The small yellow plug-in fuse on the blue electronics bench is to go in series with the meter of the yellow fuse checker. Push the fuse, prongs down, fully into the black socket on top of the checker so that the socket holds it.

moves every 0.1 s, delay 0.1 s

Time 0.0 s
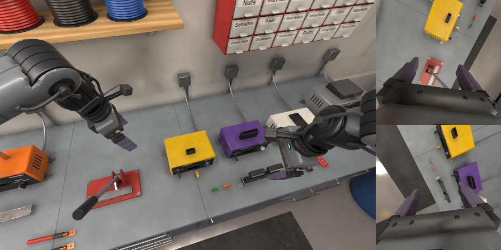C552 R560614308480597517497482598094e636536257 L453612329523597512547500412094e401542255

hold
B499496503
B497486512
B495472523
B492459532
B491449540
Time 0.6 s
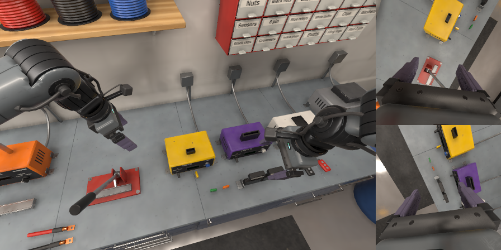C552 R558618308480597517495482598094e634539258 L451615326523597513549500413094e400545252

B490444545
B490442547
B490443546
B491448542
B492457535
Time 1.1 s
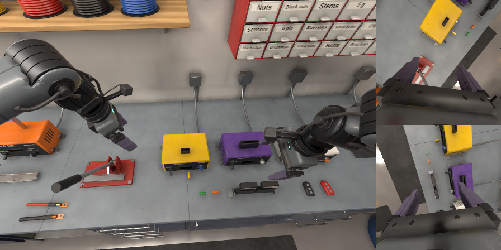C553 R559617306480597517496482598094e636538257 L452615325523597513548500412094e402545251

B494469526
B497482515
hold
hold
hold
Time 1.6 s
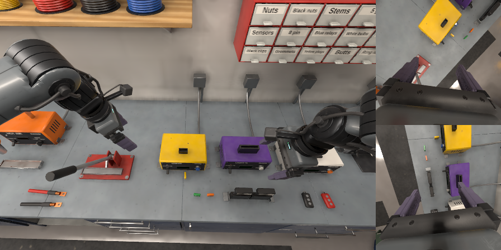C552 R559616305480597517496482598094e635537256 L452614325523597513548500412094e401544251

hold
hold
hold
L507509497502496499491
L515520495504492498482
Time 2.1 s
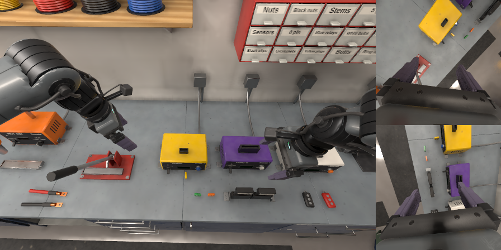C552 R559616305480596517496482598094e636537256 L452614325523596513549501413094e401544251

L523529492506489496500
L528534491507486495473
L529536491508484495500
L528536492508484496487
L527535493508484495500
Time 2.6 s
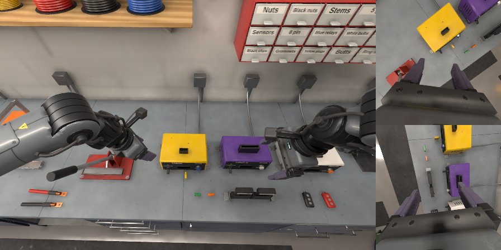C552 R559616305480597517496482598094e636537256 L465632321524592531569506428060e395556250

L527535494508484495491
L525535496508484495500
L524535497508485495491
L523535498508485496500e516525514
L522535500508484496492
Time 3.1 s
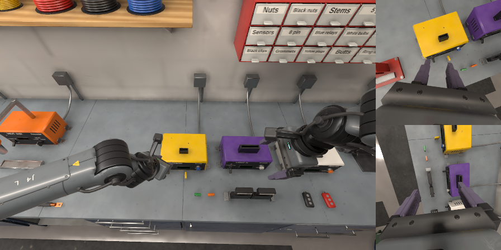C552 R559616305480597517496482598094e635537256 L479651318520584550588508453040e399571255

L522535502508484495500
L521536502508484495500
L519537504508484496500
L518538506508485496500
L516534506507486496500
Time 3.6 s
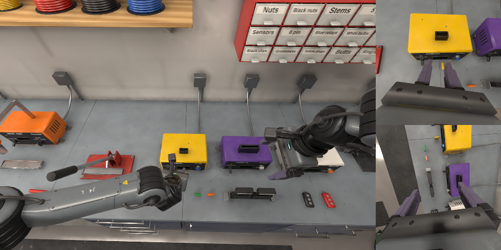C552 R559616305480597517496482598094e635537256 L491671320508574567598504483032e412588261

L512529506506488497500
L509522506504491498500
L506517504503494499500
L503510503502497499500
L502505501501499499500
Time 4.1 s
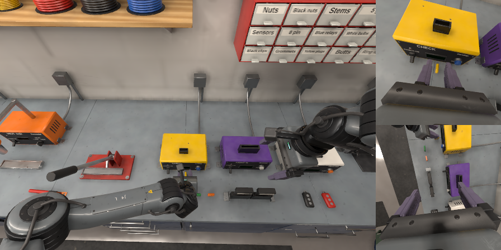C552 R559616305480597517496482598094e635537256 L497684322499568573600500501032e424601262

hold
hold
hold
L500509507500498500500
L500518513500497500500
L501521510500498500500
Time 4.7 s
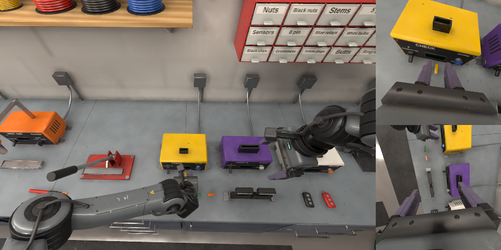C552 R559616305480596517496482598094e636537256 L497686324498568574600500503032e427602262

L500520505
L500514502
L500507501
hold
hold
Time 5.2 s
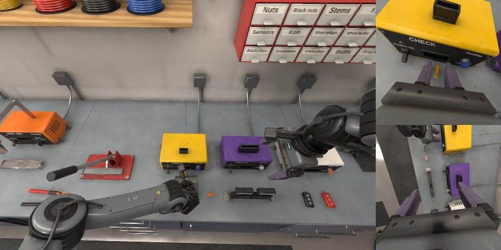C552 R559616305480597517496482598094e635537256 L497695327497568574600500505032e432605262

hold
L500500500500500500468
hold
hold
hold
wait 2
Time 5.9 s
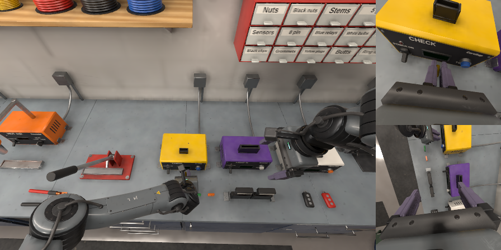C552 R559616305480597517496482598094e636537256 L497695327497568574600500505009e432605262

hold
hold
L500496500
L500488499
L499478499
L498467500
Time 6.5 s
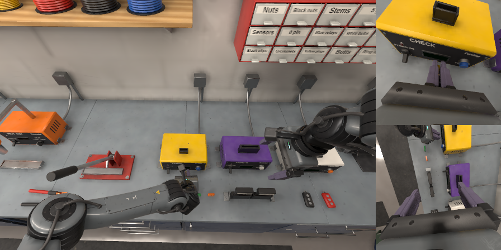C552 R559616305480597517496482598094e636537256 L497693327497568574600500504008e431604263

L498465501500505500500e485480503
L500472502500512500500e483470505
L501478502500516500500
L501481501500518500500
L501482502500519500500
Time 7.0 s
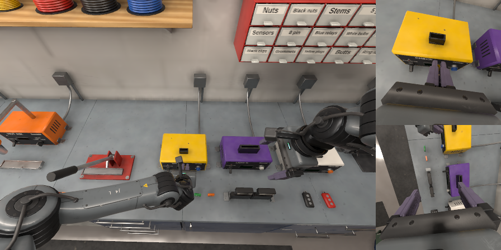C552 R559616305480596517496482598094e636538256 L497677327508568573599500489008e422593264

L500482502500519500500
L500483502500518500500
L500485502500518500500
L500486503500518500500
L499487503500518500500
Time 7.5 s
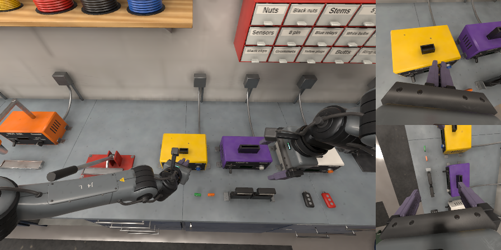C552 R559616305480596517496482598094e636538256 L497668328532568566590501456008e413578263

L498488502500518500500
L498489502500518499500e492485496
L498490503499518499500e494490497
L498491503499518500500e491499495
L498493502500518500500e493502496
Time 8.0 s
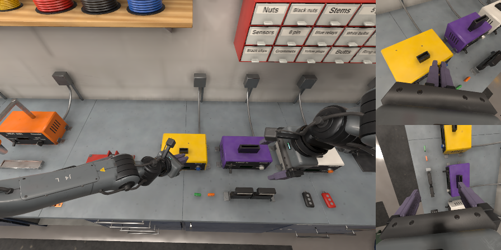C552 R559616305480596517496482598094e636537256 L496661330553567551569500428008e407570260

L498495502500518500500e498500499
L497496503500518500500e501497501
L497497503500518500500e505497503
L497499501500518500500
L496499501500517500500
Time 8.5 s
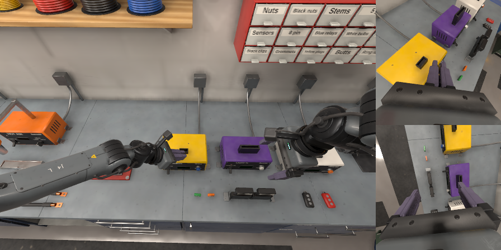C552 R559616305480597517496482598094e636538256 L495658331567568530541500409008e407570260

L496500502500517500500
L496503502500518500500
L497504502499517500500
L497504501499513500500
L498503500500509500500
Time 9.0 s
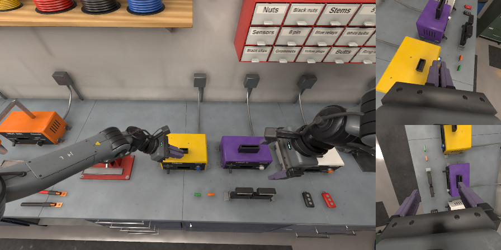C552 R559616305480597517496482598094e635537256 L493658332573567509512500401008e414571264

L499502500500506500500
hold
hold
L499500500
hold
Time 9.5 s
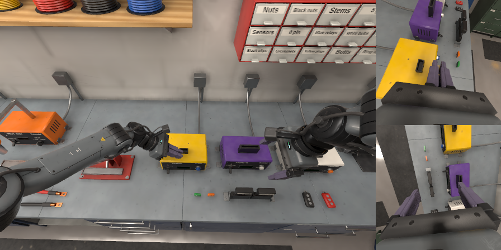C552 R559616305480597517496482598094e635537256 L492660332574568499499500400008e418573265

hold
hold
L502500506
L505500511
L508501516
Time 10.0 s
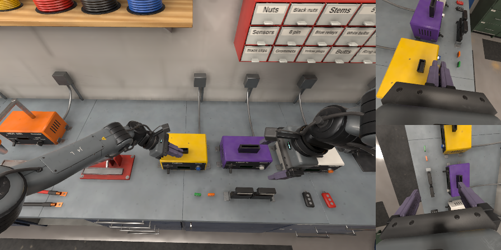C552 R559616305480597517496482598094e636537256 L493660334574568499499500400008e418573265

L508502519
L508503521501500500500
L508504520
L507507514
L504508508
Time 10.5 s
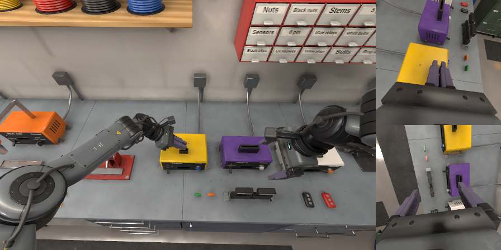C552 R559616305480597517496482598094e635537256 L497661344574567499498500400008e430580269

L501508503
L500508501
L500506500
L500504500
L500502500
